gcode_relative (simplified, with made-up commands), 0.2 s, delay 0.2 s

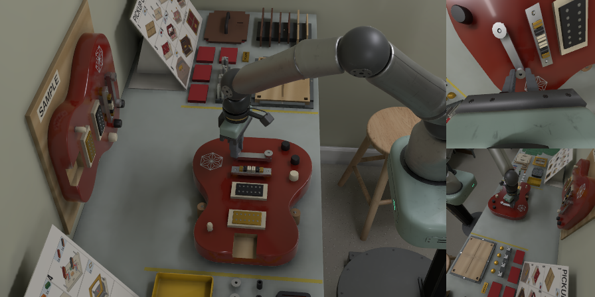R 551 -14 90, 0 0 -100, 32 95 0, 20. Base. Camera 461 1102 1207, 8 -70 -70, -100 -9 -2

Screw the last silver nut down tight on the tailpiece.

G91 G1 X0.9 Y0.4 Z0.0 A0.1 B-0.1 C-0.3 S0.0
